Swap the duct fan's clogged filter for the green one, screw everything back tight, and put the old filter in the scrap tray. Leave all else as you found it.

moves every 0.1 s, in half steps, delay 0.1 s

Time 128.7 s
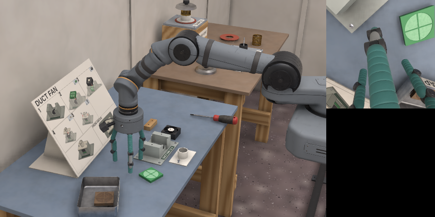C527 R475734610500600501594501466088e519623596

R557482483499494498500
R567490479499492498500
R570500480499492498500
R562510482501494497500
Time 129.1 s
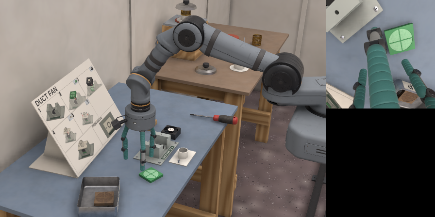C527 R486730607499600500596501471088e523611595

R547518486501496497500
R532522491499496498500
R519520496
R508516498
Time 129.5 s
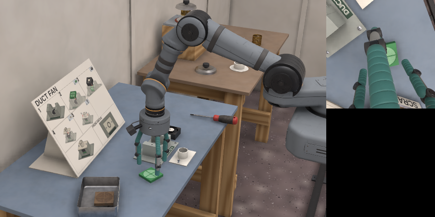C527 R497733604499600500597501474088e525608594

R502510499
hold
hold
R500500500
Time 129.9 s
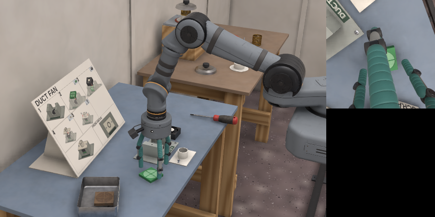C527 R498736604500600500597500475088e524610595

hold
R500502500
R500504500
R501508502
R501510502
R500510500
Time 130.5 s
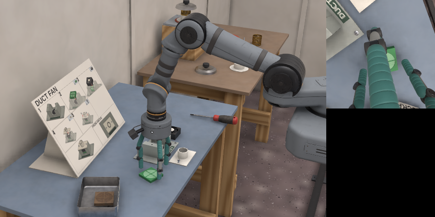C527 R498736604500600500597500475088e524610595

R500510500
R500510500502500499500
R500510500
R502508499
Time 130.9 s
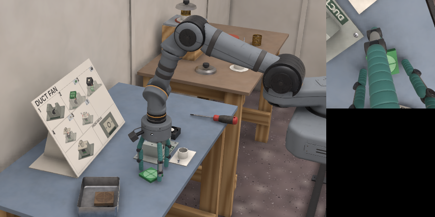C527 R498739604500600500597500475088e523612595

R500506500
R500506500
R500500500
hold
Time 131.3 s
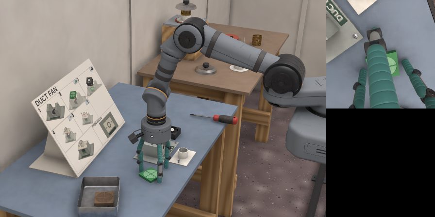C527 R498740604500600501597500475088e523613595

hold
hold
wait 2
R500500500500500500473
R500496500
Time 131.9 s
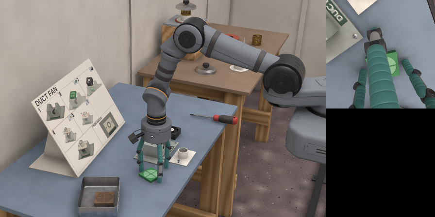C527 R498740604500600501597500475088e523613595

R500492500
hold
hold
hold
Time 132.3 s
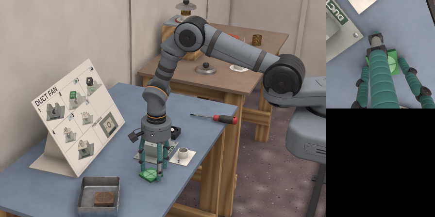C527 R498739604500600501597500475071e523612595

hold
R500494500
R499484503498498501500
R500468512498496501500
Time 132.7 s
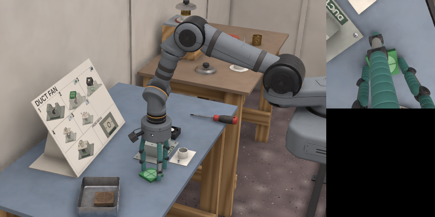C527 R498738604500600501597500475070e524611595

R502452524498492501500
R505444544499488498500
R505442564499484498500
R507450587499480498500
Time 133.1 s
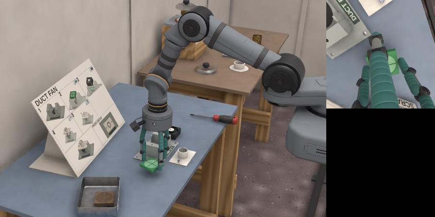C527 R498729609500600500598500481070e527605598

R508462597500478500500
R509476599500478500500
R507486595500478500500
R507498584500480500500
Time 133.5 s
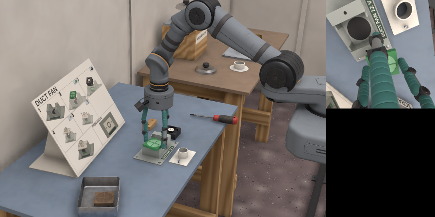C527 R500720631500600499600500498070e533602615

R505506569502484499500
R503512549503486501500
R502514531501490502500
R500512516501494502500
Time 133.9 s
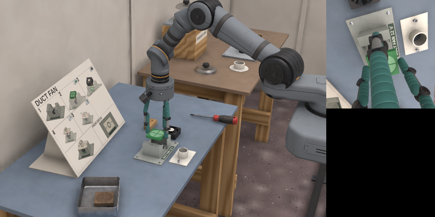C527 R500721644501600499600499510070e534605621

R500510507
hold
hold
hold
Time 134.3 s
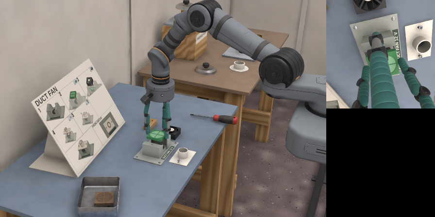C527 R500723646500600500599500512070e534607623

hold
R500500500501500497500
R500504500505500488500
R503508501507500480500
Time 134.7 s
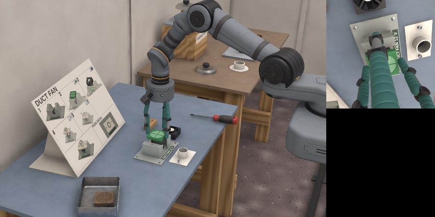C527 R501723646502600500599498512070e534607623

R500510500507500484500
R500510500
R501506497
R500504496
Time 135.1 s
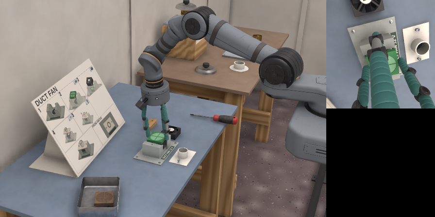C527 R501725646511599504599489512070e530612621

R498506497494500501500
R500508500490500503500
R502508503490500506500
R500506504491502505500
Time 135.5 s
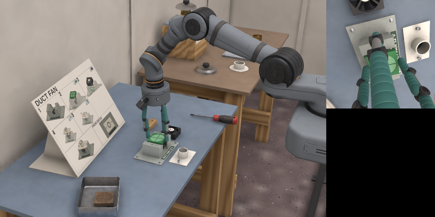C527 R500727646509600500599491513070e531613622

R498504504
R493504504
R495506503502500503500
R501506502503500505500
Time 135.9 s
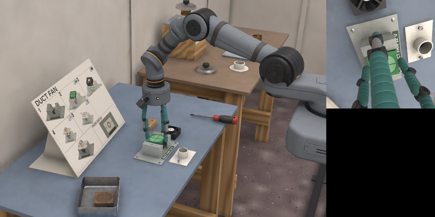C527 R500728646507600497599493512070e531615625

R503508501505500509500
R504510500506500510500
R503510501
R503508501
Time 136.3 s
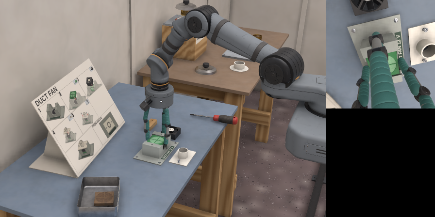C527 R500730646500600500599500512070e533612624

R501510502
R501510502500500500500
R501510502
R501510502
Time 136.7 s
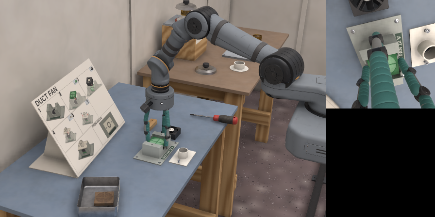C527 R500731646500600500599500512070e532613624

R501510502
R501510502
R501510502
R501510502
